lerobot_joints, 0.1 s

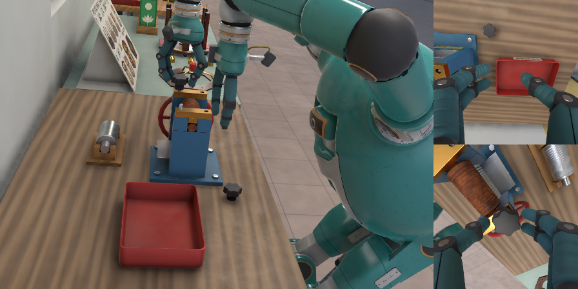R joints 145 54 -92 93 118 -88 99, 502 -61 209, 0 1 -100, 84 -54 0, 43, tips 0 -31 146, 12 30 147, -12 30 146. L joints 154 78 -99 115 -58 89 154, 430 184 225, 0 0 -100, 0 100 0, 42, tips 0 30 146, 12 -29 146, -12 -29 146. Torso joints 353. Base. Camera 580 1059 590, -15 -89 -44, -99 10 12
{"right_j1.pos": 144.6, "right_j2.pos": 53.8, "right_j3.pos": -91.8, "right_j4.pos": 92.6, "right_j5.pos": 118.3, "right_j6.pos": -88.5, "right_j7.pos": 99.4, "right_grip.pos": 34, "right_thumb_x.pos": 0.0, "right_thumb_y.pos": -30.8, "right_thumb_z.pos": 145.8, "right_index_x.pos": 11.5, "right_index_y.pos": 29.6, "right_index_z.pos": 146.7, "right_middle_x.pos": -11.5, "right_middle_y.pos": 29.8, "right_middle_z.pos": 146.5, "left_j1.pos": 153.9, "left_j2.pos": 78.4, "left_j3.pos": -99.3, "left_j4.pos": 114.7, "left_j5.pos": -58.3, "left_j6.pos": 89.4, "left_j7.pos": 154.1, "left_grip.pos": 33, "left_thumb_x.pos": 0.0, "left_thumb_y.pos": 30.0, "left_thumb_z.pos": 145.6, "left_index_x.pos": 11.5, "left_index_y.pos": -28.9, "left_index_z.pos": 146.1, "left_middle_x.pos": -11.5, "left_middle_y.pos": -28.7, "left_middle_z.pos": 146.4, "t1.pos": 353.0, "forward.pos": 0.0, "left.pos": 0.0, "turn_left.pos": 0.0}

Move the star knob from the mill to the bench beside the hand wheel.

{"right_j1.pos": 147.7, "right_j2.pos": 53.6, "right_j3.pos": -96.4, "right_j4.pos": 92.8, "right_j5.pos": 120.5, "right_j6.pos": -85.9, "right_j7.pos": 127.7, "right_grip.pos": 28, "right_thumb_x.pos": 0.0, "right_thumb_y.pos": -24.8, "right_thumb_z.pos": 145.8, "right_index_x.pos": 11.5, "right_index_y.pos": 24.6, "right_index_z.pos": 146.7, "right_middle_x.pos": -11.5, "right_middle_y.pos": 22.8, "right_middle_z.pos": 146.5, "left_j1.pos": 153.9, "left_j2.pos": 78.4, "left_j3.pos": -99.3, "left_j4.pos": 114.7, "left_j5.pos": -58.3, "left_j6.pos": 89.4, "left_j7.pos": 154.1, "left_grip.pos": 33, "left_thumb_x.pos": 0.0, "left_thumb_y.pos": 30.3, "left_thumb_z.pos": 145.7, "left_index_x.pos": 11.5, "left_index_y.pos": -29.3, "left_index_z.pos": 146.2, "left_middle_x.pos": -11.5, "left_middle_y.pos": -29.4, "left_middle_z.pos": 146.5, "t1.pos": 353.3, "forward.pos": -0.1, "left.pos": 0.0, "turn_left.pos": 0.0}
